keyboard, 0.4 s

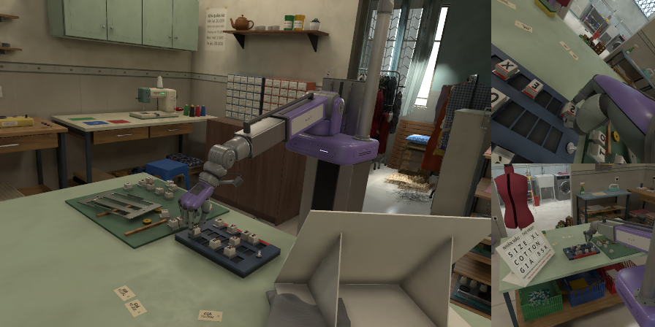R -112 470 916, 0 100 0, -64 0 -77, 3, tips 15 31 122, 16 65 123, 7 33 75, -8 29 69, -17 31 61. Base. Camera 518, 2 27 96, 100 -8 0

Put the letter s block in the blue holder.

> f7 w1 x3
